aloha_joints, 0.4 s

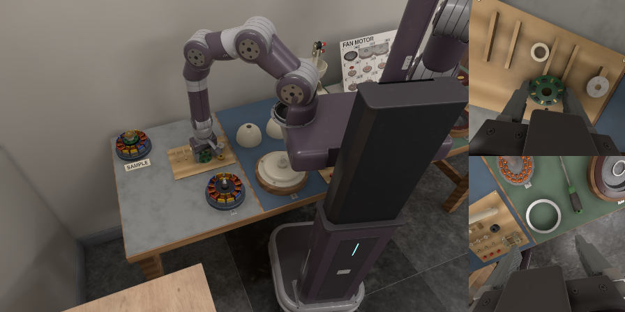R joints 40 -5 44 124 0 17 -40, 233 -333 247, 0 0 -100, 0 -100 0, 94. L joints 65 49 47 84 -49 -11 9, 231 480 22, 18 5 -98, 42 -91 3, 59. Torso joints 819. Base. Camera -665 403 967, 68 -3 -73, -8 -100 -3
[1.131, 0.858, 0.823, 1.461, -0.851, -0.186, 0.160, 0.62, 0.698, -0.087, 0.772, 2.160, 0.000, 0.299, -0.698, 1.00, 0.819, 0.000, 0.000, 0.000]

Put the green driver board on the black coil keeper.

[1.130, 0.776, 0.864, 1.476, -0.970, -0.158, 0.281, 0.56, 0.700, -0.081, 0.748, 2.175, 0.001, 0.301, -0.701, 1.00, 0.816, 0.000, 0.000, -0.001]
